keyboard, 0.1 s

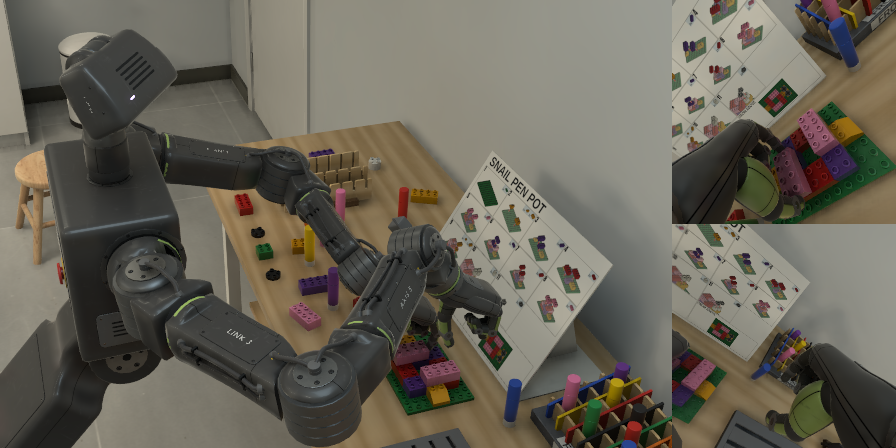R 218 920 1113, 0 100 1, 94 -1 33, 26, tips 15 18 124, 15 75 125, 6 44 74, -10 40 66, -21 39 60. L 153 1092 1282, -4 100 9, -95 0 -33, 39, tips 14 -9 125, 15 -82 125, 7 -45 63, -10 -43 56, -22 -42 51. Base. Camera 1143, 1 54 84, 100 -2 0

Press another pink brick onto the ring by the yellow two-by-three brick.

L> k1 l1 x15
